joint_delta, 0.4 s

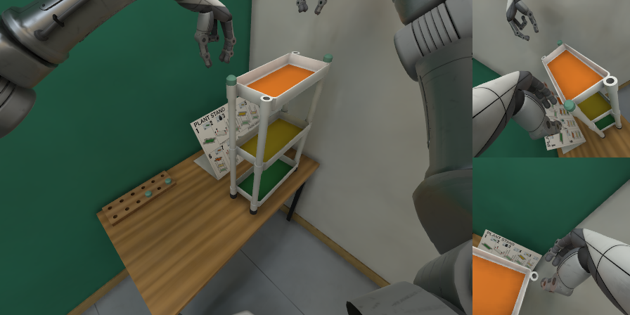R joints 91 57 -36 53 78 -93 -7, 780 -423 664, 0 0 -100, 93 37 0, 34, tips 14 26 134, 26 76 135, 6 76 135, -11 44 71. L joints 94 28 -48 89 82 -81 22, 650 -113 592, 0 0 -100, -53 85 0, 34, tips 14 -25 134, 25 -76 136, 7 -76 135, -11 -43 71. Torso joints 692. Base. Head -15 45. Camera 136 -24 772, 68 -18 -71, -26 -97 0

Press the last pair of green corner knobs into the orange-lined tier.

R499502501516499497512499t500500500i500500500m500500500r500500500 L496508504512502499503501t500500500m500499500r500500500 B480549500
